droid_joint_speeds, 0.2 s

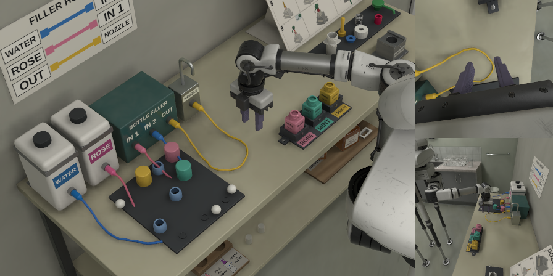R joints 82 103 -89 98 -77 89 -60, 681 -277 117, 0 0 -100, -97 25 0, 38. Torso joints 631. Base. Camera 32 884 1426, 40 -58 -72, -86 -51 -7

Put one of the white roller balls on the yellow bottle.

[-0.48, 0.02, -0.06, -0.05, 0.00, -0.03, 0.42, 0.66, 0.000, 0.000, 0.000, 0.00]
